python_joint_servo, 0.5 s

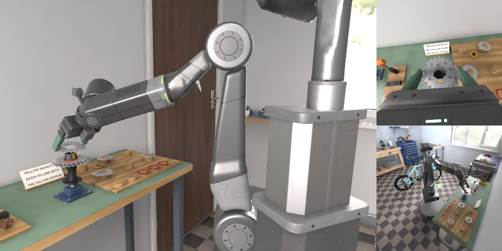R joints -60 11 96 -35 36 49, 428 383 165, 61 38 -70, 54 -84 1, 87. Torso joints 254. Base. Camera -481 353 381, 91 -37 -19, -37 -93 0
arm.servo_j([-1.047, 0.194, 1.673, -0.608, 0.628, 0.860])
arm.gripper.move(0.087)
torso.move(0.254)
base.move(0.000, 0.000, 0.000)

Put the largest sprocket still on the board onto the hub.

arm.servo_j([-1.056, 0.196, 1.704, -0.641, 0.605, 0.917])
arm.gripper.move(0.077)
